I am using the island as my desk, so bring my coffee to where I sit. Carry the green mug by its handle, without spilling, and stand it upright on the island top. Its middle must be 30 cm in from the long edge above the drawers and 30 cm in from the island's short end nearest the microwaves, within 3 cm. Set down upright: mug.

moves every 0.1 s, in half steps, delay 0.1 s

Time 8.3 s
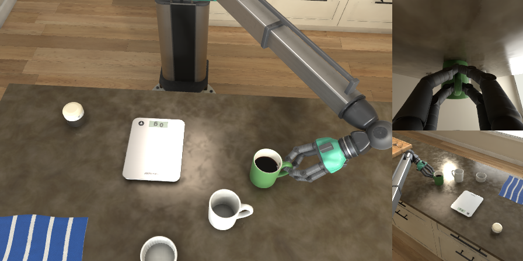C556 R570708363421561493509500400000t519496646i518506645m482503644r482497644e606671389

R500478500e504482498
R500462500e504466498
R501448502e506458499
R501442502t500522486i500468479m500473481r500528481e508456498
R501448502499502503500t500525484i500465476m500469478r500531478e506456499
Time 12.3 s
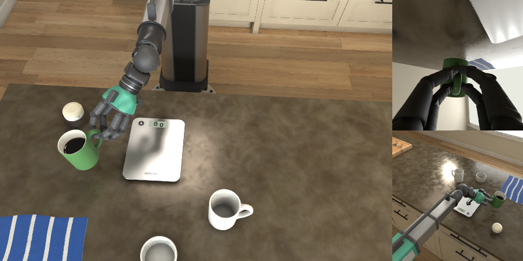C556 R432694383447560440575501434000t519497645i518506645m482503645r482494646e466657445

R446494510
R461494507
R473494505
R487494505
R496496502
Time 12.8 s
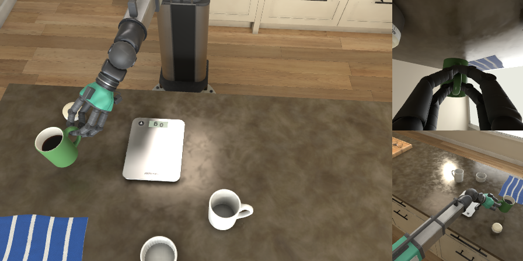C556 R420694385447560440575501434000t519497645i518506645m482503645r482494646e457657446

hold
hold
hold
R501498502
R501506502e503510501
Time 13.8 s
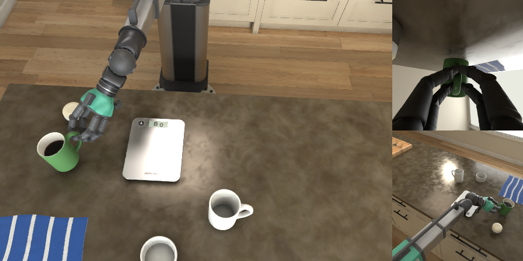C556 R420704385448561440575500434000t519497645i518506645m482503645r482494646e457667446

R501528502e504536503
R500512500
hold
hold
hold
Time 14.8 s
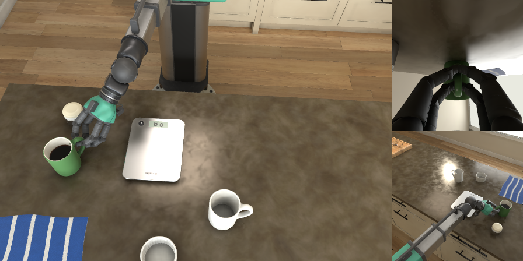C556 R420709385447560440575501434000t518495646i518508646m482505646r482492647e457672447

Rt500479500i500524500m500525500r500477500
Rt500475500i500526500m500527500r500475500
Ri500517500
hold
Rm500504500
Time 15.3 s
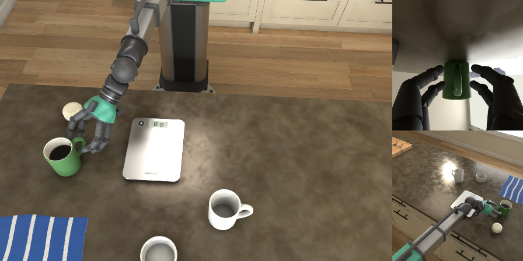C556 R420709385447560440575501434059t518463647i518537647m482537647r482463647e457672447

hold
hold
hold
hold
R502500499
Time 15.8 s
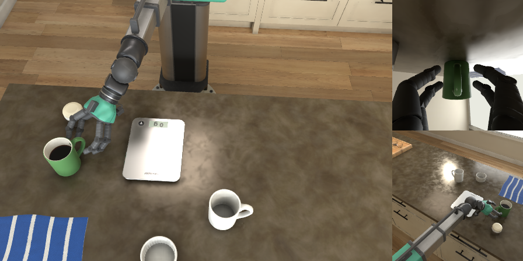C556 R420709385447560440575501434062t518461647i518539647m482539647r482461647e457672447

hold
R501500502
R504500507
R511500512
R520500521
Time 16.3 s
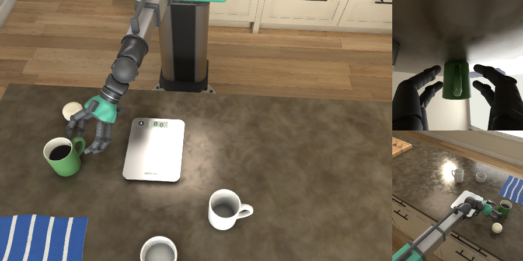C556 R421709386447560440575501434062t518461647i518539647m482539647r482461647e458672448

R527498531
R535494541496500502500
R544488549494500505500
R550480553491500509500
R547474552488500511500
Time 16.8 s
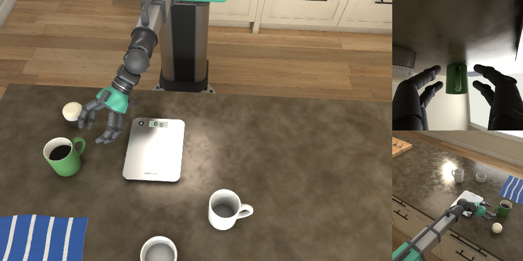C556 R430707396446557438575500434062t518461647i518539647m482539647r482461647e468672461

R541472544488500511500
R531476534489500510500
R519486519494500505500
R506494508
hold
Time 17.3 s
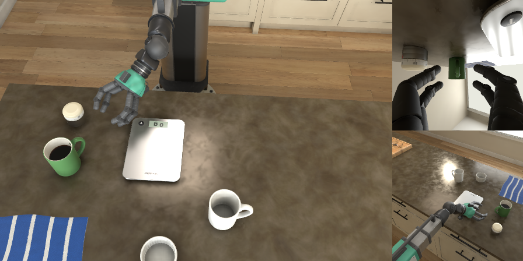C556 R439701406442547434575500434062t518461647i518539647m482539647r482461647e476672472

hold
hold
hold
hold
hold
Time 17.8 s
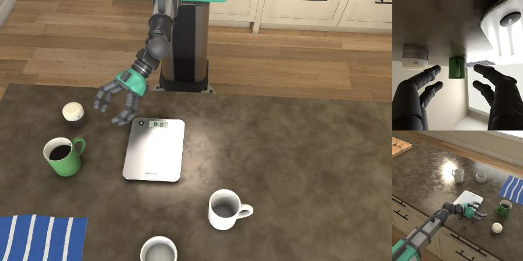C556 R439701406442547434575500434062t518461647i518539647m482539647r482461647e476672472

hold
hold
hold
hold
hold
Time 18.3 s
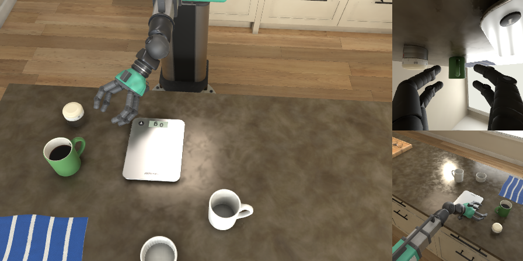C556 R439701406442547434575500434062t518461647i518539647m482539647r482461647e476672472

hold
hold
hold
hold
hold
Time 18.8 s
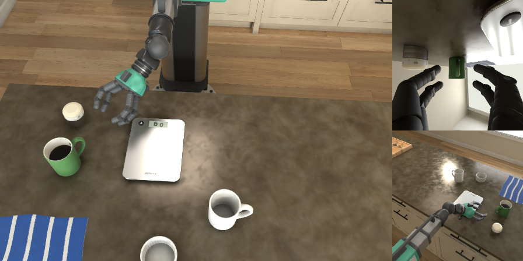C556 R439701406442547434575500434062t518461647i518539647m482539647r482461647e476672472

done
